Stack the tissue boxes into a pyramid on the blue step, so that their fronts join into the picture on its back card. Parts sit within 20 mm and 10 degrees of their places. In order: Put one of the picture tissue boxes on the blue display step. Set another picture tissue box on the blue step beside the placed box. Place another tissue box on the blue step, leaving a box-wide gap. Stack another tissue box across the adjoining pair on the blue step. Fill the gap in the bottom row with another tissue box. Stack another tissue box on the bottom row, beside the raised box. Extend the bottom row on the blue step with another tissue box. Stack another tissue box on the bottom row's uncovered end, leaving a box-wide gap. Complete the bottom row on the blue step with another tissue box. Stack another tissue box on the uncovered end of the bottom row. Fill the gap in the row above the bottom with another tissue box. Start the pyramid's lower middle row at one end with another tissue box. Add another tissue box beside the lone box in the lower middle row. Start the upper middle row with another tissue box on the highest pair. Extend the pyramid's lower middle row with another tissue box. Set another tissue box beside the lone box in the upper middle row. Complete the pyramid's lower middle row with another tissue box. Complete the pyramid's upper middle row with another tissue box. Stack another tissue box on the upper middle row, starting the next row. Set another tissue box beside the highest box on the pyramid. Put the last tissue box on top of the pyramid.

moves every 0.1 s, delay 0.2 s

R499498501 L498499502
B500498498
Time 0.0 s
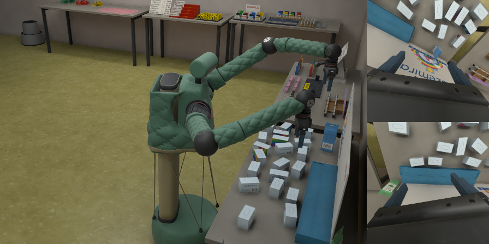C527 R646727648500600500512500599110e530714623 L720706775500600500512500599110e651672881

B500492493
B500484487
L498498497 B500476481
B499468475
B499462470
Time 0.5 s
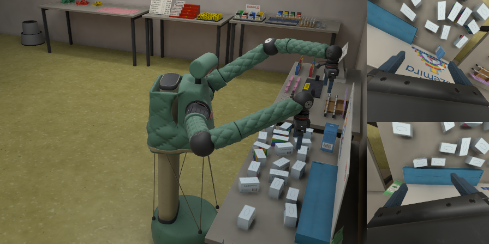C527 R640726638500600500516500599110e522715616 L717706762500600500516500599110e652672869

B499458466
B499456463
B498455463
B498455463
B499458465
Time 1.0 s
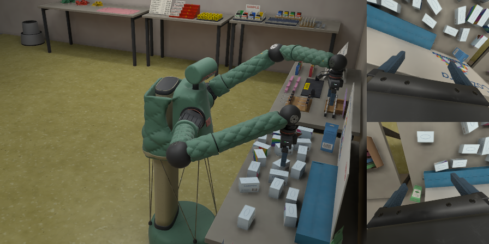C527 R613727602500600500528500596110e493714595 L705706715500600500528500596110e654672831

B499462469
B499467473
B500474478
R500497505 B500482484
B500490491
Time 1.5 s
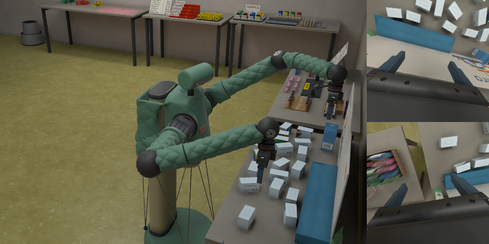C527 R584727572500600500539500592110e467713580 L689706675500600501538499592110e652672798

hold
hold
L499499501
hold
hold
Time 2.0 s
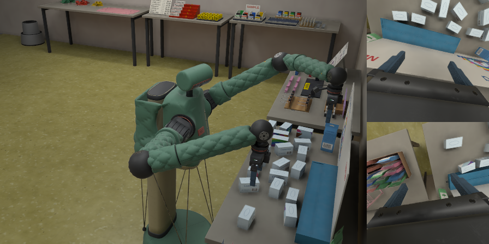C527 R582726572500600500539500592110e463714578 L688706673500600500539500592110e651672793

hold
hold
hold
R503495502500504500500e509497499 L500500509
R508492500500510500500e514496498 L499501515499501499500
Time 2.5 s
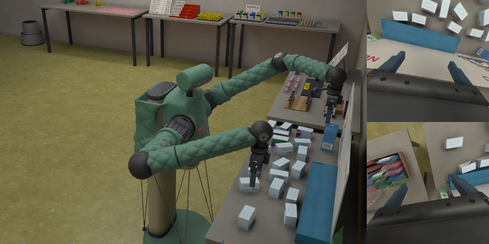C527 R582727571500600500539500592110e463714578 L687706672500600500539500592110e651672793

R515488499500517500500e522493497 L500503525499502497500
R521483498500525500500e528484499 L501505535499502496500
R528478497500533500500 L502507547498502496500
R535473496499540500500 L502508557497503495500
R540469495499545500500e543458510 L502509564497504494500e504507561
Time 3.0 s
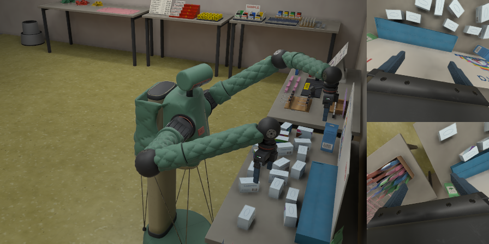C527 R591721569500600501570500571110e472708578 L688709686505600499542499591110e653671810

R540469496499546500500e544458513 L501511564497504495500e501508559
R540468493500547499500e547459515 L501511565497504495500e499512561
R540470492500547499500e549463517 L501510564497504494500e497516562
R540470493499547500500e551465519 L501510563497504494500e495519560
R541470493499548500500e555467521 L501511564497504494500e493522561
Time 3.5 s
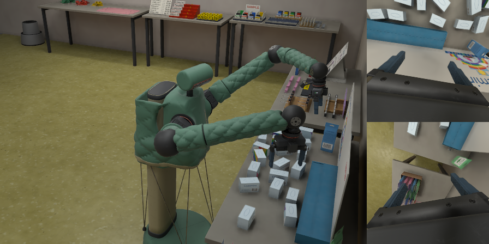C527 R613705565500600501600500495110e493687585 L690716719516598491549500587110e652676847

R541470494499547500500e556470523 L502511564497503495500e490525560
R540472494499546500500e558475525 L502510564497503495500e488528558
R541476492499546499500e561480526 L502510563497504495500e485530557
R542480489499547499500e566488526 L501510563496504495500e482533557
R543485486499547500500e572501522 L501510564496504494500e479537557
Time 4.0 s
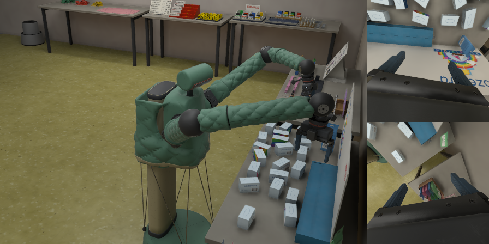C527 R635691561500600501561501421110e518672597 L691722753525596484554500584110e645689882

R544490486499546500500 L501510564496504494500e476539554
R544497488500544500500 L501511564496504495500e473542552
R542499496499539499500 L501511563496503495500e471544547
R538501508499531500500e564521526 L501510562497503495500e469544543
R533501522499523500500e551518521 L500508558497503495500e470542538
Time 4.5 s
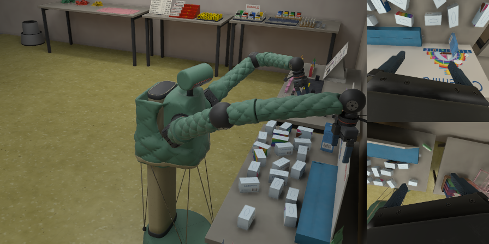C527 R659687554500600501484501401110e551672609 L693728786533591475560500580110e629711914

R528503535500514500500 L499507549497503496500e473536530
R524503546500507500500 L499506538497503497500
R523503554500503499500 L499503526
R523503557 L499501516500501499500
R523504556500500500500 L499500506500500499500
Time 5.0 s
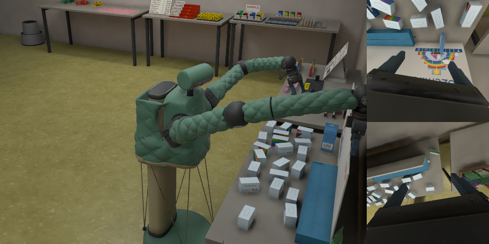C527 R676688575500600500461500408110e561673615 L694733810537587468564501576110e614730930

R522504553e522497521
R518502548e521497520
R513500539e519500517
R507500526
R503500514
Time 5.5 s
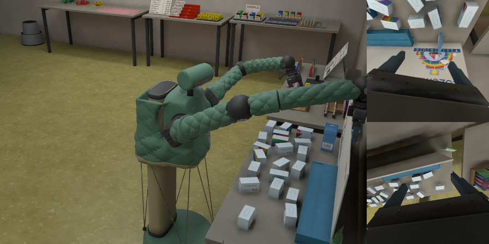C527 R688690602500600500461500408110e566669623 L694733812538587468564500577110e613732931

R501500506
hold
hold
hold
hold
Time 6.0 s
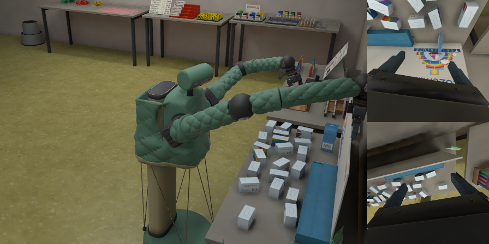C527 R689690605500600500461500408110e567669624 L694733812538587468564500576110e613732931

hold
R496499499 L498497499
R495498498 L497496498
hold
R497498499
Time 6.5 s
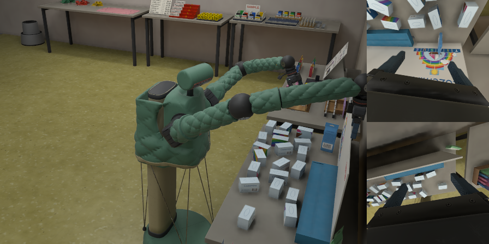C527 R688690605500600500461500408110e566669623 L694733812538587468564500577110e613731931

hold
hold
L500504499501499501470
R497499499 L501511499502497502500
L504522498503494503500
L506533497504492505500
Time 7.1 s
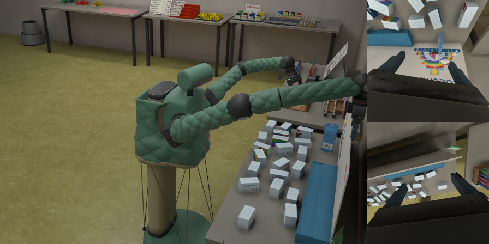C527 R688690605500600500461500408110e566669623 L694734812537587469564500577097e614731931

L509546497505489508500
L511555497506487510500e519493486
L512559496506485510500e522491483
L512562495506485511500e525490480
L512562495505485512500
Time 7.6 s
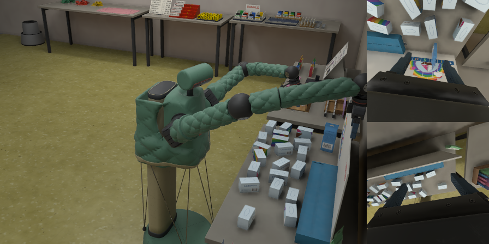C527 R688690605500600500461500408110e566669623 L699758811530594483548501588080e620730926

L511560495504485512500
L511560495503485511500
L510558495503486511500e530498473
L509550496502487510500e526497476
L507537496501490507500
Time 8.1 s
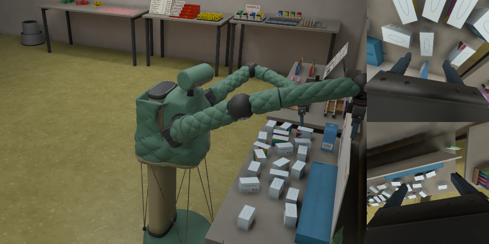C527 R688690605500600500461500408110e566669623 L706791808511599497521501598080e633729915

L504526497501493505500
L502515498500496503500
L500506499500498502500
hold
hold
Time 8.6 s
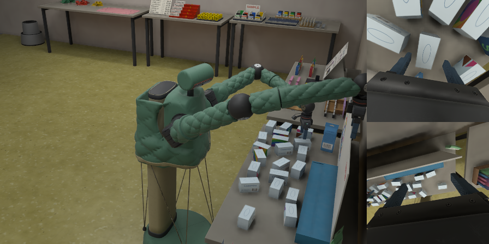C527 R688690605500600500461500408110e566668623 L710808807500600500507500600080e639730910

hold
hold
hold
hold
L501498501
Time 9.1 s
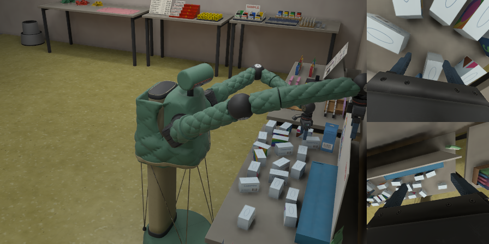C527 R688690605500600500461500408110e566668623 L710808806500600500507500600080e639730910

L503498502
L505498502
L505498501
L504497501
L504497502
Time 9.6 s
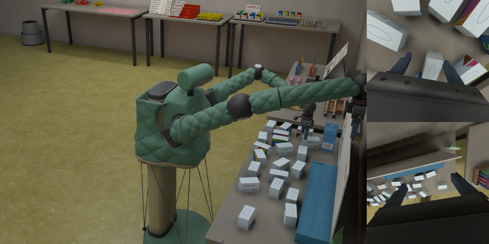C527 R688690605500600500461500408110e566668623 L712808807500600500507500600080e639730910

hold
hold
hold
L503498501
L508498504
L514499507
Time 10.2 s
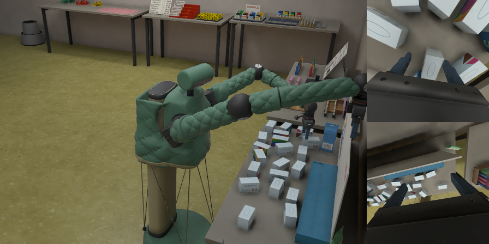C527 R688690605500600500461500408110e566668623 L713808808500600500507500600080e639730909

L518499508
L520498509500501500500e510495488
L519498509e510495488
L515497507e509499490
L511498505
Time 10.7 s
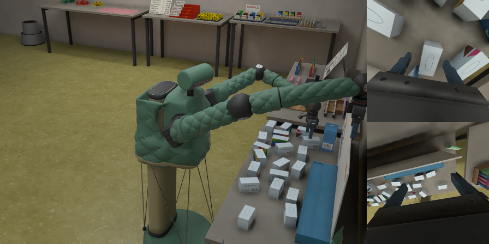C527 R688690605500600500461500408110e566669623 L724808813499600500508501600080e641729907

L505498503
hold
hold
hold
L499505498500500499500
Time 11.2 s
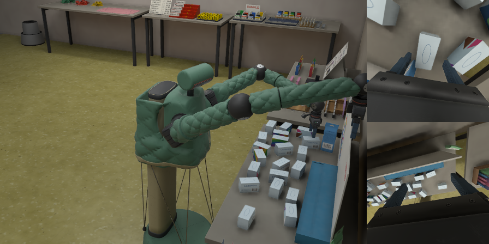C527 R688690605500600500461500408110e566668623 L727808814499600500508500600080e642729906

L499513498
L499521498
L499526498
L498527499
L498525500e511505488
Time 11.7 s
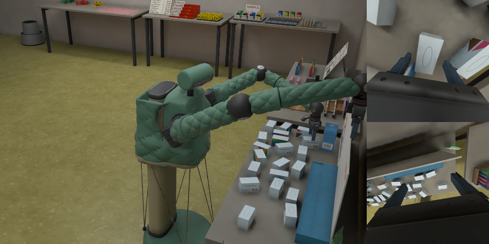C527 R688690605500600500461500408110e566668623 L727817813500600500508500600080e643731905

L499518500
L499511499
L498504500
L499500500
L499498500
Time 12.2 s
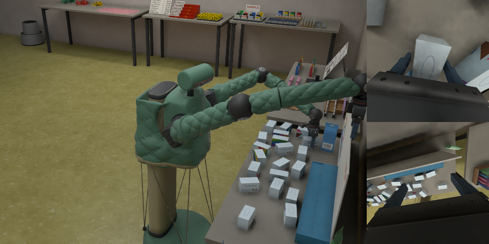C527 R688690605500600500461500408110e566668623 L727826813500600500508500600080e645733904

hold
L499498500501499500473
hold
hold
hold
hold
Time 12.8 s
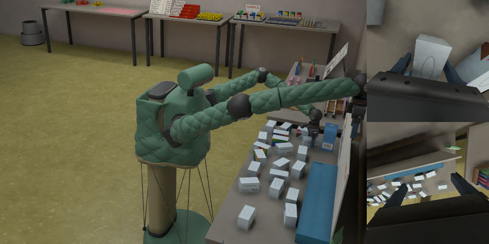C527 R688690605500600500461500408110e566669623 L727826813500600500507500600063e645733904

hold
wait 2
R493498502 L498494499
R486497504 L498488499
R475494508 L498480500
R466492511 L498473500
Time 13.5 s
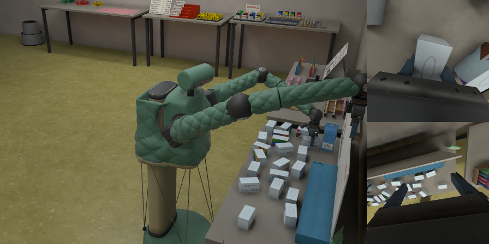C527 R685690607500600500461500408110e563668622 L727824813500600500507500600054e645733904

R456490517e468489487 L498465499
R449489520e462488486 L498460497
R443488522e458490485 L496461491500498500500
R441488523e458494486 L492467483500494500500
R441488523e458495487 L488474470500490500500
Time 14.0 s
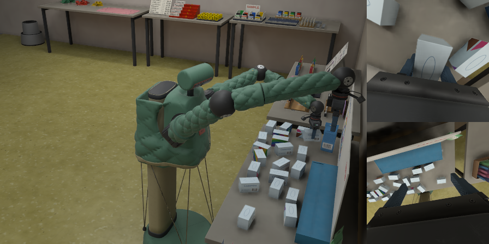C527 R664685616500600500461500408110e539660613 L726808812500600500506500600054e643728906

R442488523e460497489 L485481461500487500500
R443488522e462498491 L481489451500484500500e521486470
R445489522e465500492 L477495443500482500500e524486463
R452490518e472500494 L475497439500480500500e526486459
R461492515e480501496 L474498438500479500500e526488456
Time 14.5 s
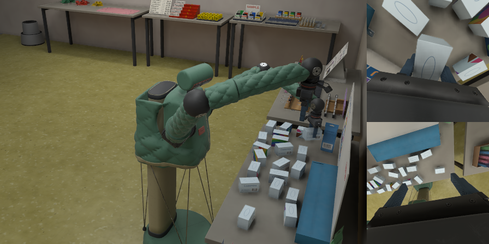C527 R634680628500600500461500408110e513658606 L718800790501600500481500598054e649721895

R474493510e489501497 L475498438500479500500e526489454
R484495507e497501499 L476499438500480500500e525489451
R491497503 L476498438499480500500e523488449
L475498439499479500500e521489447
L475497440500479500500e519489446
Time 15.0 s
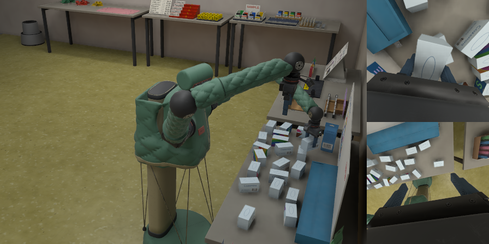C527 R622677633500600500461500408110e503658605 L705800757500600501446500584054e661714872

L474497438500479500500e519493441
L475497439499480500500e516493442
L476499440499480500500e514495440
L481500444500481500500e511496441
R499499502 L489501450500484500500e509500445
